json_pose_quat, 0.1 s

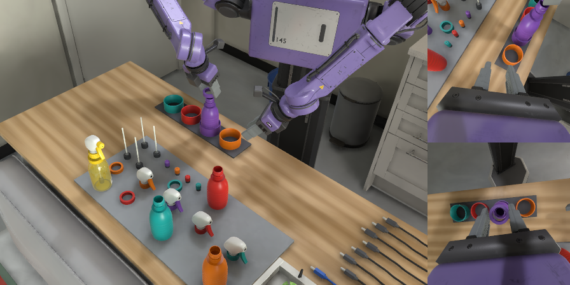R 320 -226 174, -40 13 -91, 31 95 0, 42. L 411 -64 129, -4 -64 -77, -100 7 0, 34. Base. Camera 1347 180 945, -69 -27 -67, -36 93 0
{"right": {"position": [0.320, -0.226, 0.174], "rotation": [0.214, -0.153, -0.964, -0.032], "gripper": 0.042}, "left": {"position": [0.411, -0.064, 0.129], "rotation": [0.248, 0.640, -0.689, 0.233], "gripper": 0.034}, "base": [0.000, 0.000, 0.000]}

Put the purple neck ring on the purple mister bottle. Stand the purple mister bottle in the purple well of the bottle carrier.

{"right": {"position": [0.319, -0.226, 0.171], "rotation": [0.217, -0.148, -0.964, -0.035], "gripper": 0.037}}
